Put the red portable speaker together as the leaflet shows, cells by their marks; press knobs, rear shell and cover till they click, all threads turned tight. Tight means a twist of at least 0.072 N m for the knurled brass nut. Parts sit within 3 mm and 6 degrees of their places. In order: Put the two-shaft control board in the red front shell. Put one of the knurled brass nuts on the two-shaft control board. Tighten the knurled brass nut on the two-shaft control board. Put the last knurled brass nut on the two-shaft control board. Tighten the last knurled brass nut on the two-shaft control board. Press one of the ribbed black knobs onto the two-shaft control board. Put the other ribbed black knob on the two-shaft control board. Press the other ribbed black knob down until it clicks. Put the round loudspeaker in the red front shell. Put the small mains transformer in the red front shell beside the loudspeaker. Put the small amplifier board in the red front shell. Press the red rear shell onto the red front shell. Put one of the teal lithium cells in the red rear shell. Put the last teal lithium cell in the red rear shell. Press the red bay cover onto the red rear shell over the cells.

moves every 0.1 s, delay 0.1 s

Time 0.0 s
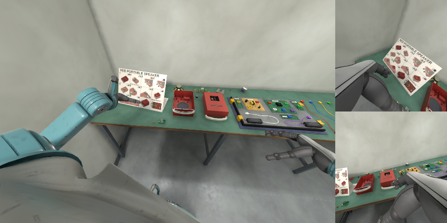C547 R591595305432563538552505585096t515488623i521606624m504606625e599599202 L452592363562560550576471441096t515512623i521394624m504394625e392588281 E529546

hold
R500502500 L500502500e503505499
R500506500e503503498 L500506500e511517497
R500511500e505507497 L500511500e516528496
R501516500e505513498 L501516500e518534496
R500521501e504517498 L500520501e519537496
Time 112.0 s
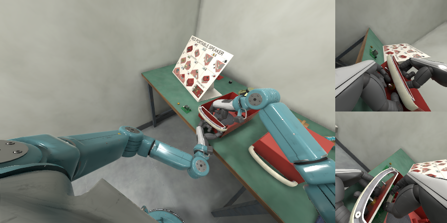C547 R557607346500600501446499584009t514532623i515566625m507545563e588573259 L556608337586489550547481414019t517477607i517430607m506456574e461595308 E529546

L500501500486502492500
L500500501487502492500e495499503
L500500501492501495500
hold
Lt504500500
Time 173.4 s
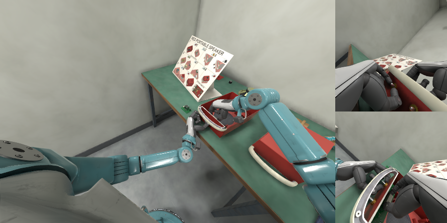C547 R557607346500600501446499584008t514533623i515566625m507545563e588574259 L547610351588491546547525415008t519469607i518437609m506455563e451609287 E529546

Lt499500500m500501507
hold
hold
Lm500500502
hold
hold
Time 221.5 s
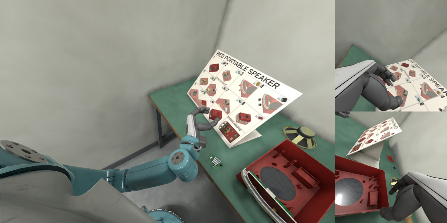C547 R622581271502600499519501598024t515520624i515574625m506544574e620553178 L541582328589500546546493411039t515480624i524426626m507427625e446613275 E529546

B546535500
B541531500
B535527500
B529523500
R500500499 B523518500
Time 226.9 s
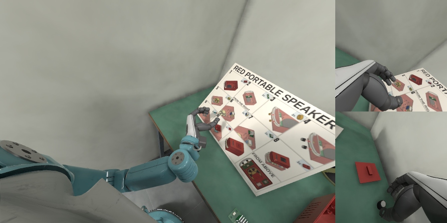C547 R647609325500600500532500595042t515519624i524575625m506575625e610569237 L541582328589500546546493411039t515480624i524426626m507427625e446613275 E529546

R500512500
R500508500
R500505500
hold
hold
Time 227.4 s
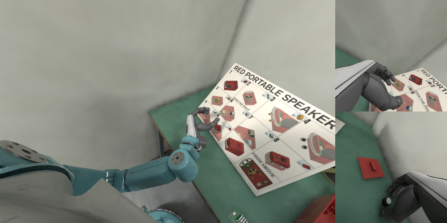C547 R647615324500600500532500595042t515519624i524575625m506575625e609571237 L541582328589500546546493411039t515480624i524426626m507427625e446613275 E529546

hold
Rt500505500i500496500m500495500
hold
Ri500495500m500495500
Rt500504500i500496500m500495500
Ri500496500m500495500
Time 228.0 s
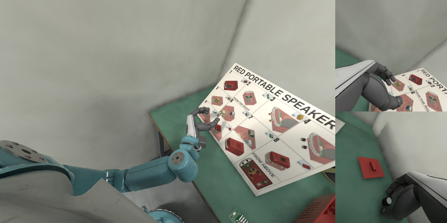C547 R647615324500600500532500595032t515524624i524571625m506570625e609571237 L541582328589500546546493411039t515480624i524426626m507427625e446613275 E529546

Rt500503500i500496500m500495500
Rt500503500i500496500m500495500
Rt500503500i500496500m500495500
Rt500504500i500496500m500494500
Rt500504500i500495500m500494500
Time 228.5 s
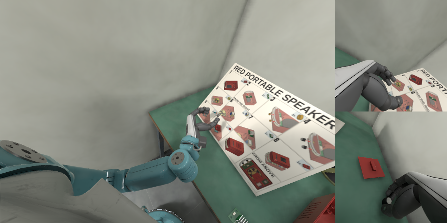C547 R647615324500600500532500595021t515528624i524564625m506562626e609571237 L541582328589500546546493411039t515480624i524426626m507427625e446613275 E529546

Rt500504500i500495500m500494500
Rt500499500i500495500m500500499
Ri500495500
Ri500495500
Rt500506499i500499499m500496499
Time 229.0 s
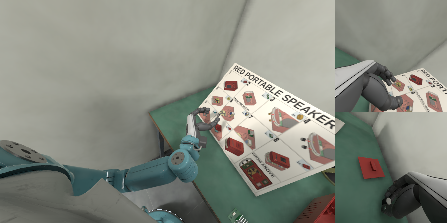C547 R647615324500600500532500595017t515527625i524558626m507560625e609571237 L541582328589500546546493411039t515480624i524426626m507427625e446613275 E529546

Rt501512497i499498498m500494498
Rt501511498i499499499
Rt501511498i499497499
Rt501511497i499495499m499494498
Rt500512497i499494498m499493498
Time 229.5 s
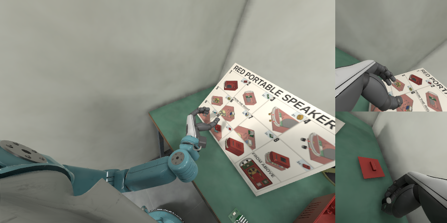C547 R647615324500600500532500595014t516530624i524558625m507559625e609571237 L541582328589500546546493411039t515480624i524426626m507427625e446613275 E529546

hold
hold
E493500
E471498
E439496
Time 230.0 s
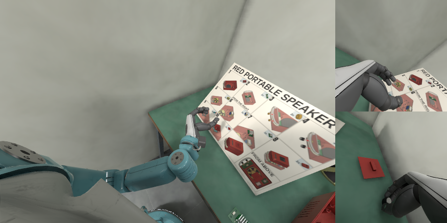C547 R645615327500600500531500595014t515530624i524558625m506559626e609571239 L539582329588500548547493412039t515480624i524426626m507427625e445613274 E528546

E406495
E380493
E365493
E364492
E378493
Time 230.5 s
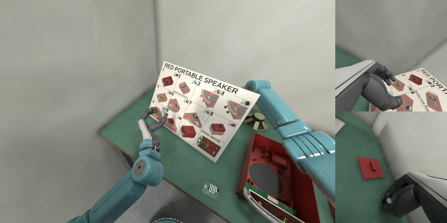C545 R574616390500600500475500597014t515530624i524558625m506559626e590572296 L482583335549500587587493451039t515480624i524426626m507427625e432613239 E496544

E404495
E439497
hold
hold
hold
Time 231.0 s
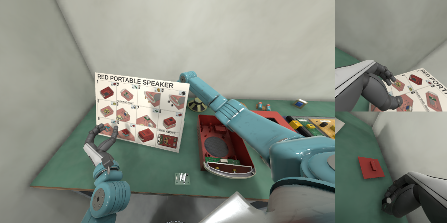C544 R504616407500600500438500579014t515530624i524558625m506559626e556572328 L443583320510500600599493490039t515480624i524426626m507427625e436614211 E472543

hold
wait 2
R500499500
R500496500
R500491500
R500485500
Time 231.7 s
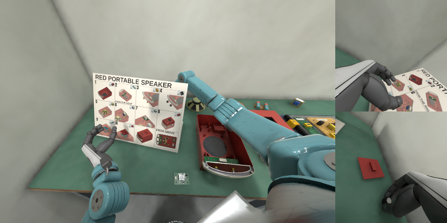C544 R502615407500600500438500578014t515530624i524558625m506559626e556572328 L442583319509500600599493491039t515480624i524426626m507427625e436614211 E471543

R501477499i499496498m500493496
R502470498
R504462496
R506456493
R509451491
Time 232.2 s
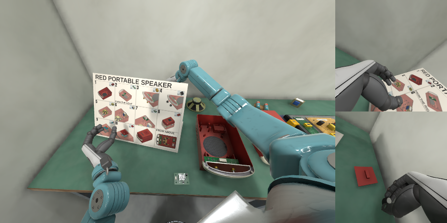C544 R504600405500600500438500578014t515530624i524558625m506559625e558568329 L442583319509500600599493491039t515480624i524426626m507427625e436614211 E471543

R511451488
R515452486t501514496i499495499m499492497e517483503
R518455483t501515495m499491496
R522463477t501517495i499493498
R525473472m500490496
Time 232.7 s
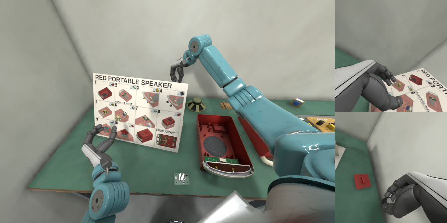C544 R513573396500600501438499578013t516531624i524558625m506559625e569560331 L442583319509500600599493491039t515480624i524426626m507427625e436614211 E471543

R526485468
R523493468
R516498475
R509499484
R503500492t500513496i498495498m500491496
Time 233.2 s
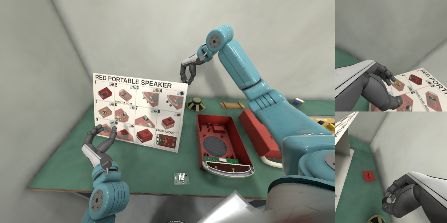C544 R522568383500600501438499578013t516531624i524558625m506559625e582561326 L442583319509500600599493491039t515480624i524426626m507427625e436614211 E471543

Rt500511497i498496499m500492496
R500501500
hold
hold
hold
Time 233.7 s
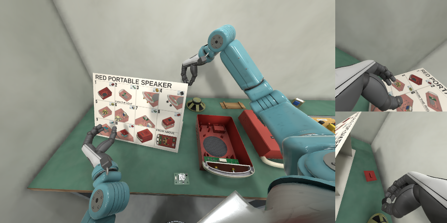C544 R523568382500600500438500578014t515530624i523558625m507558625e583561326 L442583319509500600599493491039t515480624i524426626m507427625e436614211 E471543

B499500498
B497502492
B495505483
B493507473
B490509464
B488512456
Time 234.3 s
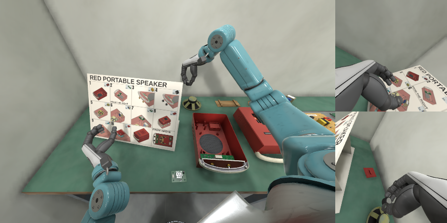C544 R523568382500600500438500578014t515530624i523558625m507558625e583561326 L442583319509500600599493491039t515480624i524426626m507427625e436614211 E471543

B486514448
B484516441
B482518435
B481519431
B480520427
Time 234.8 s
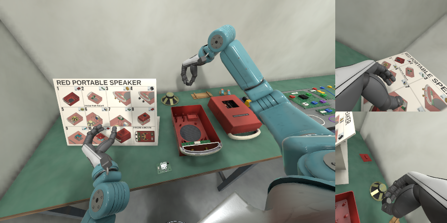C544 R523568382500600500438500578014t515530624i523558625m507558625e586561322 L442583319509500600599493491039t515480624i524426626m507427625e436614212 E471543

B480521423
B479522420
B479523419
B479523420
B479522421
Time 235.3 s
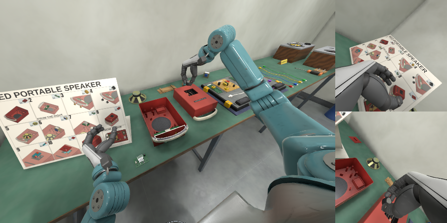C544 R523568382500600500438500578014t515530624i523558625m507558625e583561326 L442583319509500600599493491039t515480624i524426626m507427625e436614211 E471543

R500500500500500499500 B480521423
B481520426
B482519431
B483517436
B484515442
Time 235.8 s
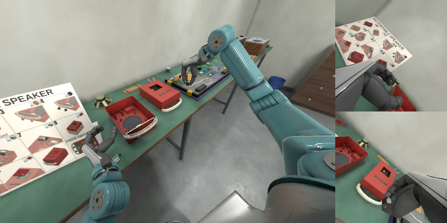C544 R523568382500600500438500578014t515530624i523558625m507558625e586561323 L442583319509500600599493491039t515480624i524426626m507427625e436614212 E471543

B486514449
B488512457
B490509465
B492507473
B495505482
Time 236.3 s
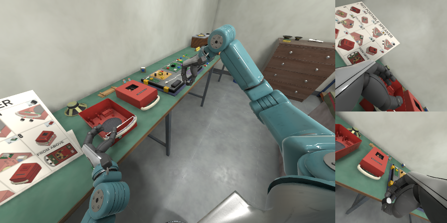C544 R523568382500600500438500578014t515530624i523558625m507558625e583561326 L442583319509500600599493491039t515480624i524426626m507427625e436614211 E471543

B498502492
hold
hold
hold
hold
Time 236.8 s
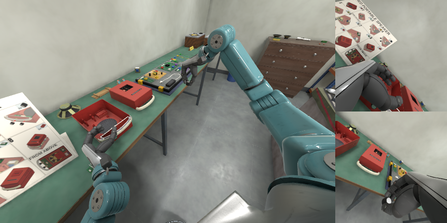C544 R523568382501600500438500578014t515530624i523558625m507558625e583561326 L442583319509500600599493491039t515480624i524426626m507427625e436614211 E471543

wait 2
Lt500501501i500498501m499502500
Lt500509502i498488502m498514492
Lt499520502i495477501m498527473
Lt500527499i495473498m500527462
Lt500523497i494480496m501514463
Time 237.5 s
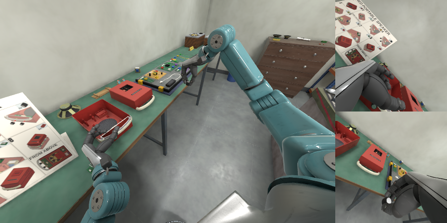C544 R523568382501600500438500578014t515530624i523558625m507558625e583561326 L442583319509500600599493491051t515494627i521409628m505448608e436614211 E471543

Li498490497m501503475
Li497496498m501500488
Lm500500495
Lt500496501i498501500m500501498
R497502498501499501500 L500500500501501501500t500489501i499504501
